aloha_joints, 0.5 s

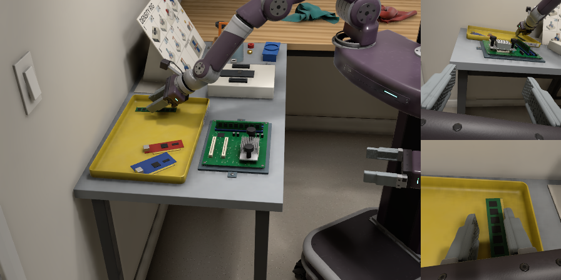R joints 14 46 56 38 63 -25 118, 645 -426 838, 61 -55 -58, -51 -83 25, 37. L joints 59 62 32 116 -101 -79 149, 316 193 874, 70 -71 -7, -71 -70 -2, 94. Torso joints 689. Base. Camera 1089 895 1609, -36 -75 -55, -89 46 -3
[1.030, 1.077, 0.561, 2.029, -1.756, -1.385, 2.600, 1.00, 0.253, 0.807, 0.972, 0.672, 1.104, -0.435, 2.061, 0.39, 0.689, 0.000, 0.000, 0.000]

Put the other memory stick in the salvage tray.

[1.030, 1.077, 0.561, 2.029, -1.755, -1.385, 2.600, 1.00, 0.077, 0.351, 1.333, 0.891, 1.091, -0.544, 2.324, 0.16, 0.689, 0.000, 0.000, 0.000]
